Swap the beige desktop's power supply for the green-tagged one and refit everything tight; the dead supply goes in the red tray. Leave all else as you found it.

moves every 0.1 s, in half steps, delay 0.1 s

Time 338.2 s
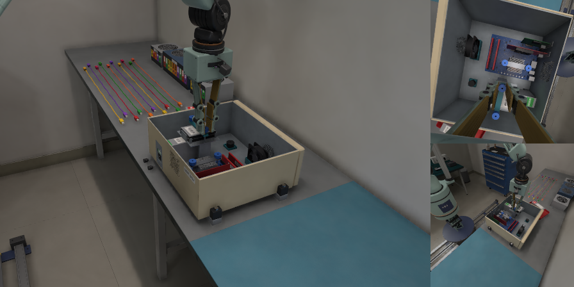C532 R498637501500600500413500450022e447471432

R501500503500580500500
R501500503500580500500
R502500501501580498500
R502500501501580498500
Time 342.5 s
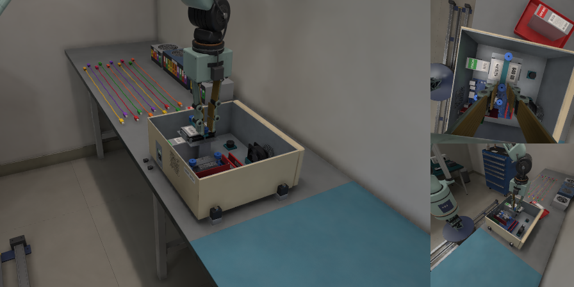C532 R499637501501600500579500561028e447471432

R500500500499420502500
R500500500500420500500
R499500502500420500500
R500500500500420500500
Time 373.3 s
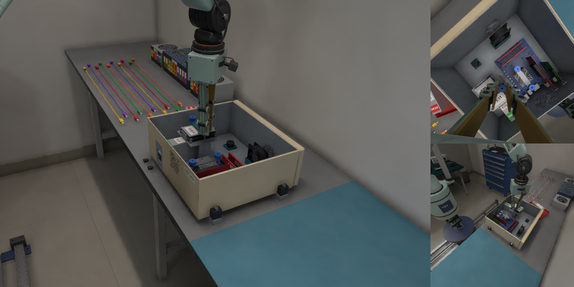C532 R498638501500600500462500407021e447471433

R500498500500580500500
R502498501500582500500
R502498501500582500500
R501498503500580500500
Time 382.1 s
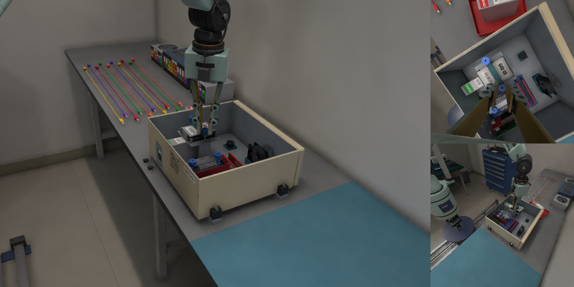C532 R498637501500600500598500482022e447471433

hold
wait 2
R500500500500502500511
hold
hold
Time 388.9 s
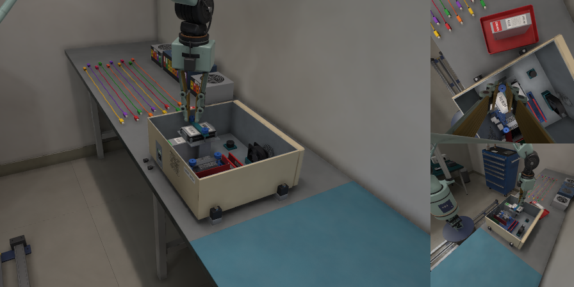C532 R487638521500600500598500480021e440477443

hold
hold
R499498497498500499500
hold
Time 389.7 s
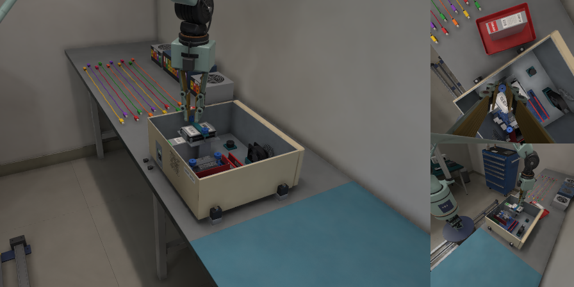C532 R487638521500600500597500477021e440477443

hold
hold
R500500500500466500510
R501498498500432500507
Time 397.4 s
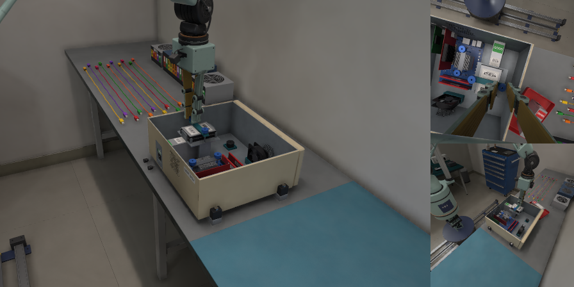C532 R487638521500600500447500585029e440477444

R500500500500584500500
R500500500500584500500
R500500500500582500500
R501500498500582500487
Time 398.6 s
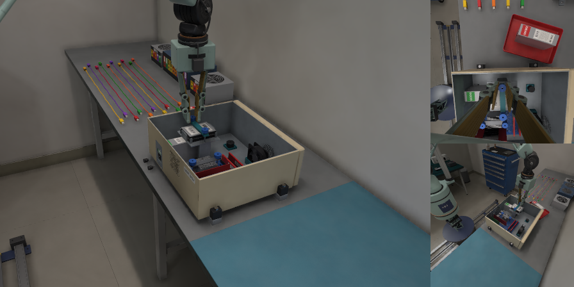C532 R487638521501600500596499527022e440477444

R500496500502566501500
R500496500501534498500
hold
hold
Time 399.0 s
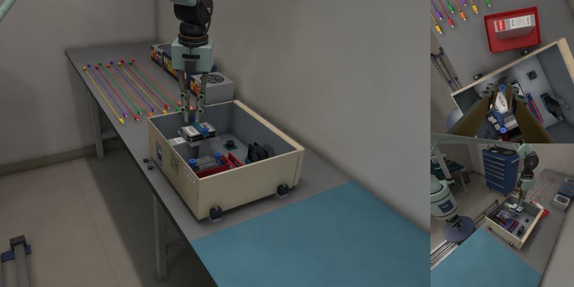C532 R487638520500600500599500490021e440477443

hold
hold
R499494502
R501492503
hold
hold
R500500500500500500500
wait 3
R500498500500470500510
R499494502502438501507
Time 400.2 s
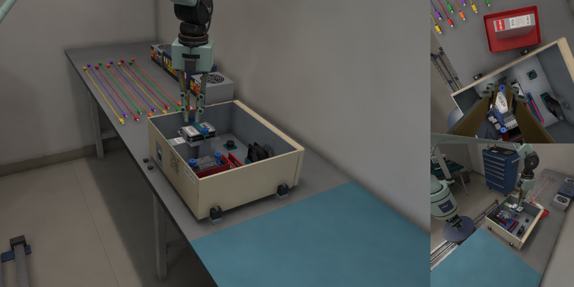C532 R487638520500600500600500492021e440477444

R499492502502426501500
R500492500500424500500
R500500500498422499500
R500502500500418500500
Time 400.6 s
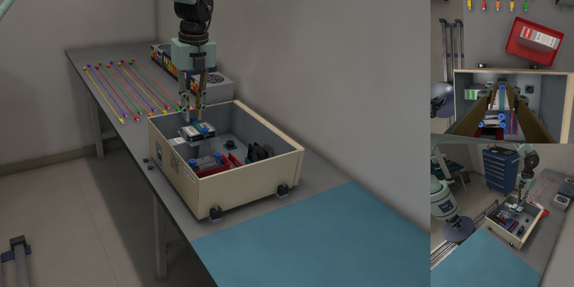C532 R487637521500600500589500546028e440476443

R500500500500418500500
R501500498500418500500
R500500500500426500487
R500500500500480500500
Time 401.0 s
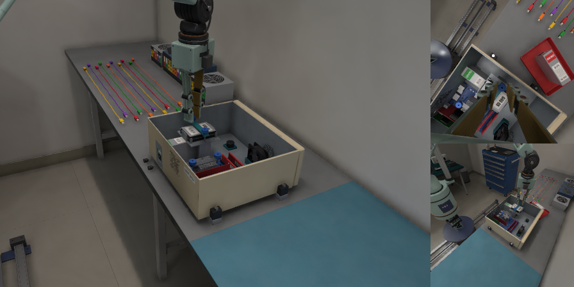C532 R487637521500600500547500589028e440477443

R500500500500544500500
R500500500500576500500
R500500500500584500500
R500500500500584500500
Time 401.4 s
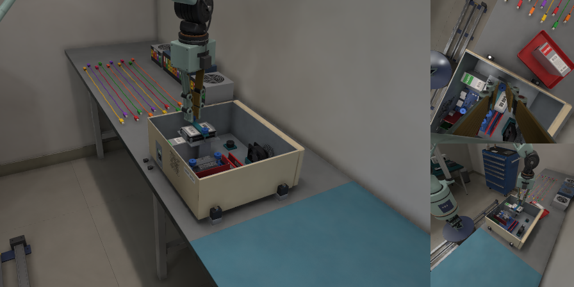C532 R487637521500600500571500571022e440477443

R500500500500578500490
R500500500500558500500
R500500500500538500500
R500500500500528500500
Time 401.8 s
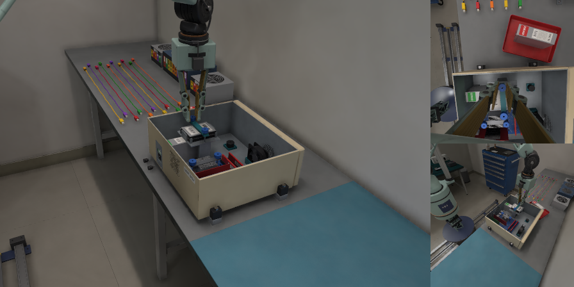C532 R487637521500600500596500529022e440477443

R500500500500528500500
R500500500500492500500
hold
hold
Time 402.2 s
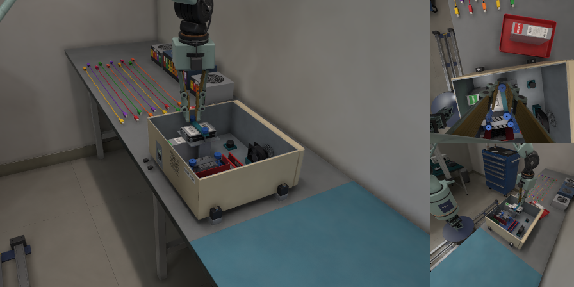C532 R487637521500600500597500525022e440477443

hold
hold
R500502500500520500500
R500504500500542500500
R500504500500552500500
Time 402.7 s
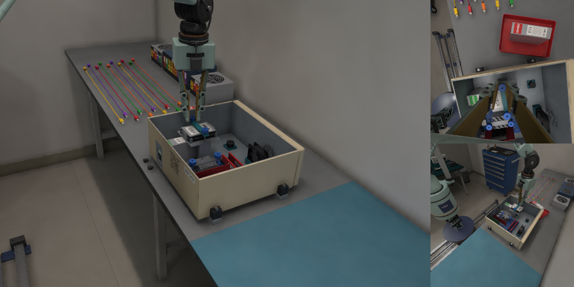C532 R487637521500600500599500516022e440477443

R500504500500550500500
R500502500500532500500
hold
hold
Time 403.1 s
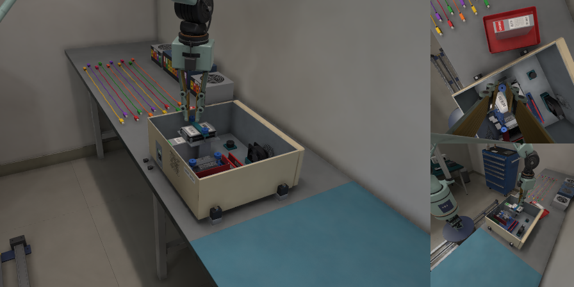C532 R487637521500600500599500488022e440477443

R501502498500502500500
hold
R500502500500500500511
R500502500500500500500
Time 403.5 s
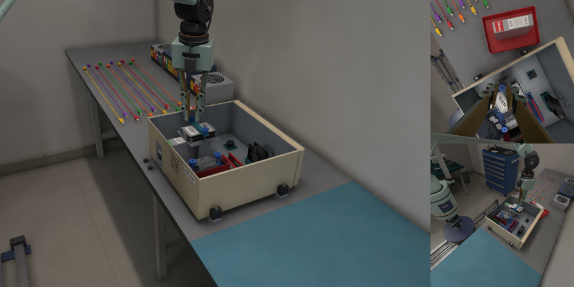C532 R487637521500600500599500487021e440477443

hold
hold
hold
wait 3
R500504500
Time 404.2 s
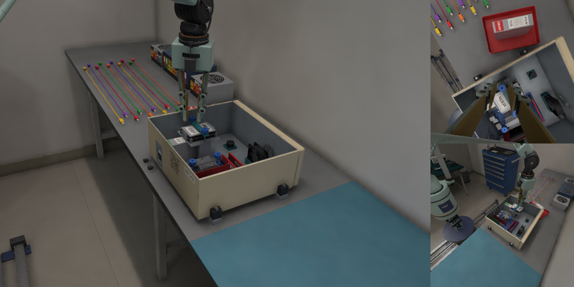C532 R487637521500600500599500487033e440477443

hold
hold
hold
R500486500
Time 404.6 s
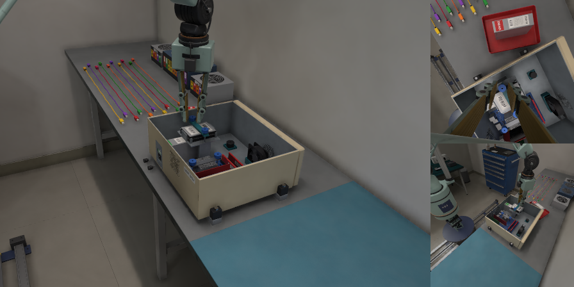C532 R487638521500600500599500487033e440477444

R500472500500500500503
R498448499
R495438496498500499506
R481446487496494501500
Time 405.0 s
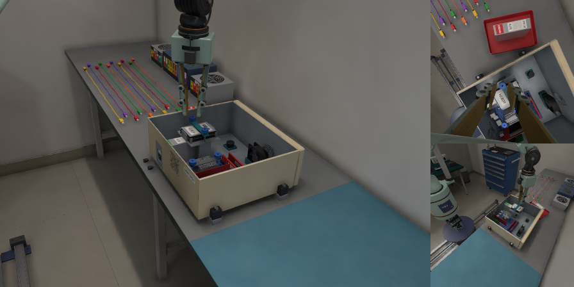C532 R487630521500600500599500487036e439474441

R464468475491484501504
R448488462482460498500
R437496457471438492500
R440500460465424490500
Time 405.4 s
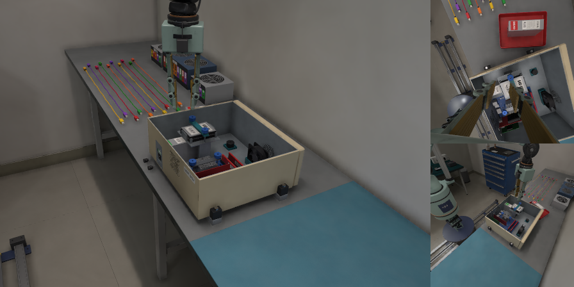C532 R479624514502600492600498508043e433468438

R449502465461420490505
R456500468457420491500
R457502470454420492500
R459502471450422491500
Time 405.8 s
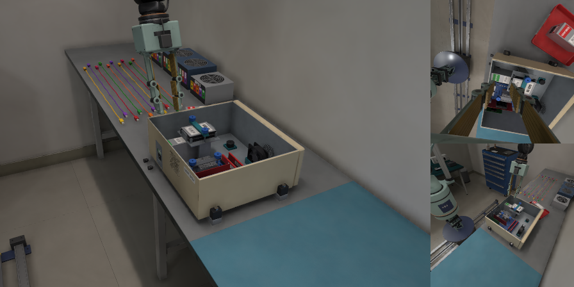C532 R468624507520594472578502563048e420468444

R461500472448424492504
R461500473445426493500
R462502474443428493500
R464504477441430492500
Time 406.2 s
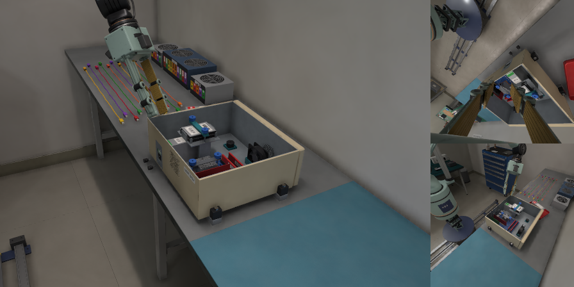C532 R460624500544580458534528590052e405472453

R466504477439432491504
R469508479436436490500
R471510481434438489500
R472512484429442490500
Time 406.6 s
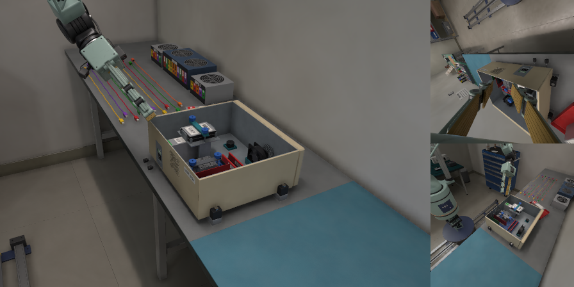C532 R453625496570557457493565575056e390479462

R474512484428444487503
R477516486428446487500
R479518486426448487500
R481520489427452485500
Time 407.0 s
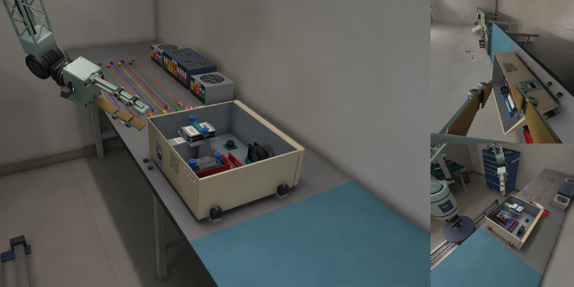C532 R448627492590530468477594525059e375491472

R482522490425454484500
R486524491426456482500
R488526492424458482503
R489530494424460482500
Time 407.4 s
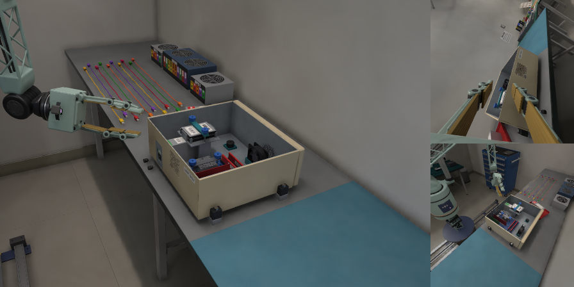C532 R444632490599507491490593464059e363507481

R489532494424462480500
R493538495423462477500
R496544499423462477500
R498552499423464477500
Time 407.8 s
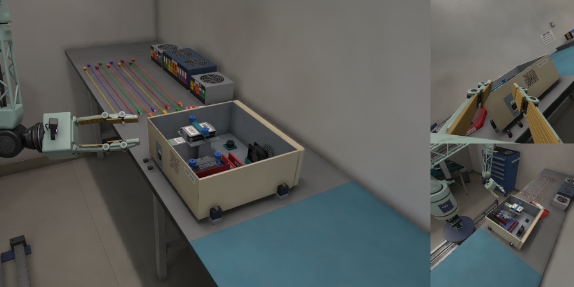C532 R442639489598495521520557420062e357524489

R502562501425466478500
R505574504439470481500
R507580505456478487500
R507564505475488493500
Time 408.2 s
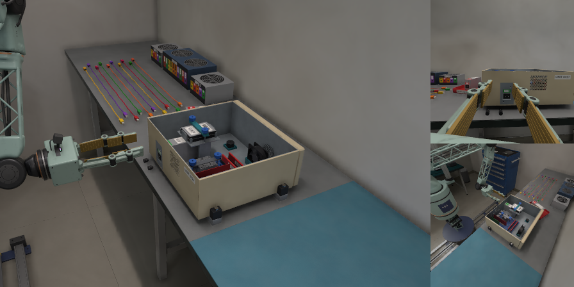C532 R443653490589498545545508411062e363543496

R506540502490496499500
R502518501497498501500
hold
hold
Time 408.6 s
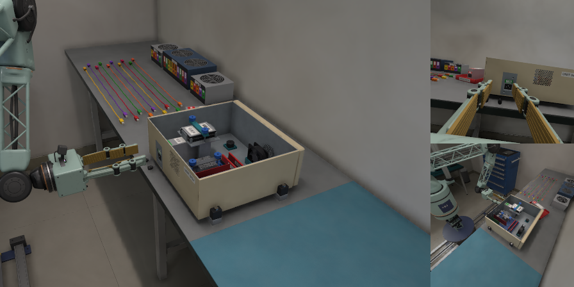C532 R443661490587499549549500413062e366555498

hold
R504506501500500500493
R506516502500500500474
R511534506
